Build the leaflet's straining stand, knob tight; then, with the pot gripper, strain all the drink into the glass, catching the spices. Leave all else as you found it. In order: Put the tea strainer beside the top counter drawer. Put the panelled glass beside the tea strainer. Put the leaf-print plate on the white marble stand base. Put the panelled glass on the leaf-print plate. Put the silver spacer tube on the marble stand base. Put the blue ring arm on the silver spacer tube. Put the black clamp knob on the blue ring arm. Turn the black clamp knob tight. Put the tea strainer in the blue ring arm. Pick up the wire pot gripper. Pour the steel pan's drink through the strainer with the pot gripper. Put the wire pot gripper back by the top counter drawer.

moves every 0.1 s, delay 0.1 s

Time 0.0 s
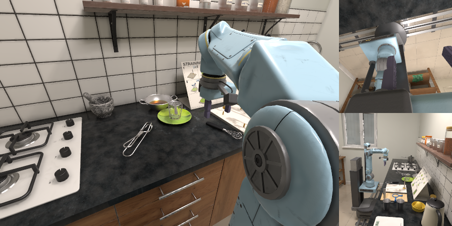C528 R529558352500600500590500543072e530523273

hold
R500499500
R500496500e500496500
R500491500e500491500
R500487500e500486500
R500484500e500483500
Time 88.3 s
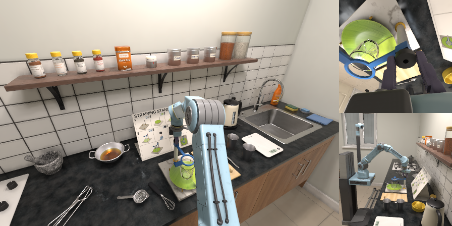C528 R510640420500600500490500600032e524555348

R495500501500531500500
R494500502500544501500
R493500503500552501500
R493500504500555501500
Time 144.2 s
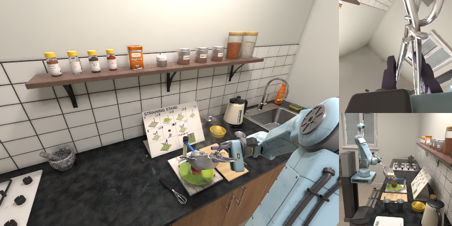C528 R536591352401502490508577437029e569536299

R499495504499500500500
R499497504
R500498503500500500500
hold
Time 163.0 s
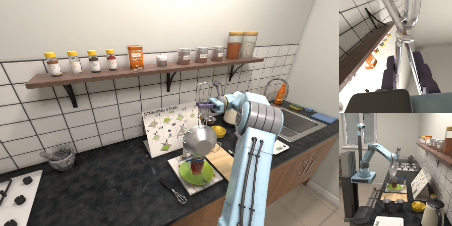C528 R531575411401501489511485402027e560555340

R499500507496500499500
R499501506497501500500
R499500504497501500500
R500500501
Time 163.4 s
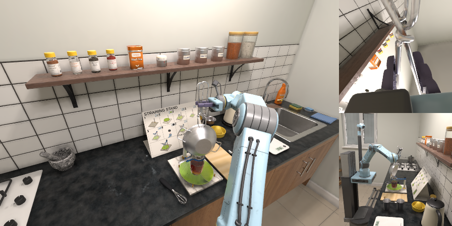C528 R530576414401500490510480402027e559557343

hold
hold
R500499500
hold
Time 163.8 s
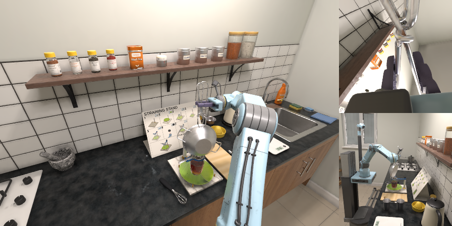C528 R530576414401501490510479403027e559557343

hold
hold
hold
hold
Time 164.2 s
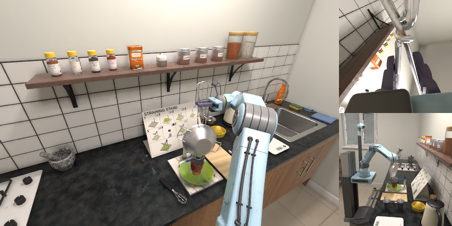C528 R530575414401501490510479403027e559557343

hold
hold
R500500503498499500500
R500501507497499500500
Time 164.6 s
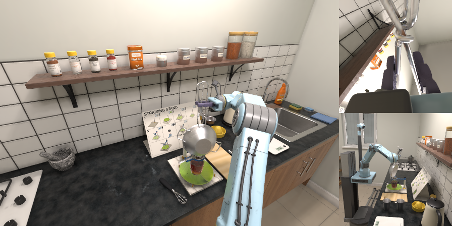C528 R530575414401501489510479403027e559557343

R499503509496500500500
R499502508496500500500
R499501508496500499500
R499502508495500499500
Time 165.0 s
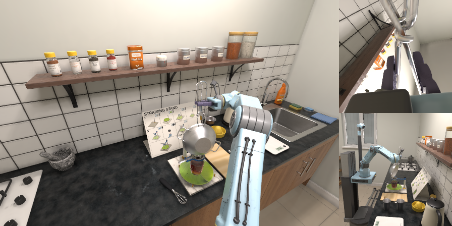C528 R530576417401501488511475404027e559561346

R499502507495500500500
R499501506496500500500
R500501505
R500501503498500500500
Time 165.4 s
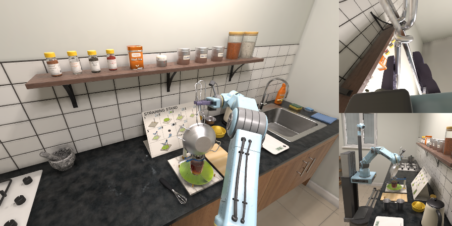C528 R530577421401501488511469405027e558564349

R500500501
hold
hold
hold
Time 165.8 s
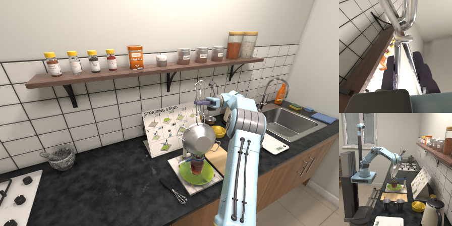C528 R530578421401500488511469406027e558565350

R500500502497501500500
R500501505496501499500
R499502506495501499500
R499502506496500500500
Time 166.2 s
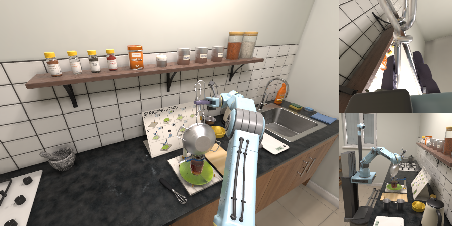C528 R530578423401501489510466406027e557566351

R499502506496500500500
R499502507495500500500
R499502506495500500500
R499502506496500500500
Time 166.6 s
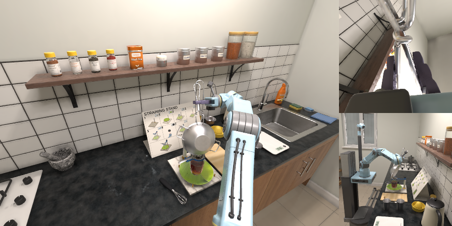C528 R529579425401500489510461409027e557569353

R500502506496500499500
R500501505
R500501503497501500500e503503501
hold
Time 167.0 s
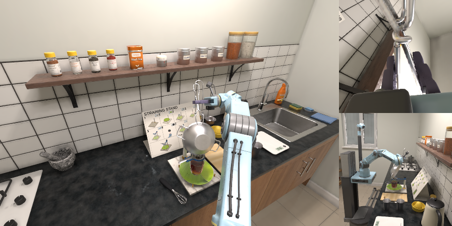C528 R529580428401501489510457410027e556572356

R500499499499500500500
R500499499
hold
hold
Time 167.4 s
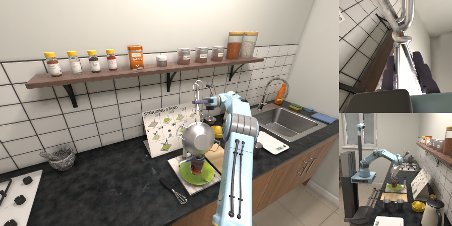C528 R529580428401500489509457410027e557572355

hold
hold
R502495488504500500500
R503491474510500501500
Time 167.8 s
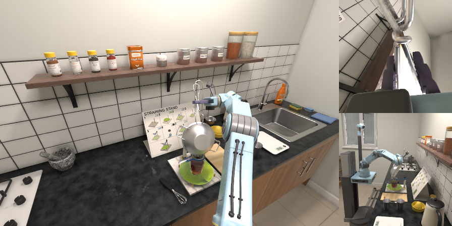C528 R529580428401500489509457410027e557572355

R504485457516500501500
R505485447520499501500
R506486442523499501500
R506490441525499501500
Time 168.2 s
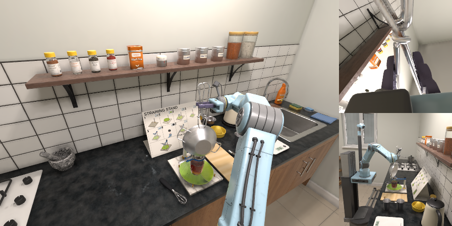C528 R531575408400500490509484402027e560555341

R505497442525499501500
R505502443525499502500
R506507446525499502500
R505511449525499501500
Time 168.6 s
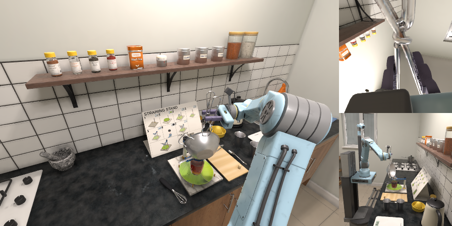C528 R533574384400501491509522403027e563541319

R505515451526499501500
R505519454526499502500
R505522457527499502500
R505524460527499501500
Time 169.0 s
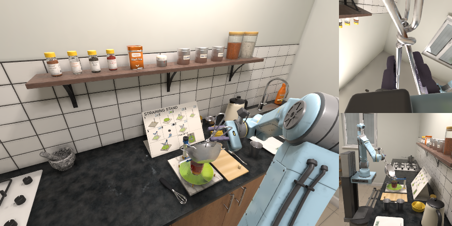C528 R535582363400501491508557418027e566536305

R504525462526499502500
R504527464526500502500
R504529467527500502500
R503529469526500502500
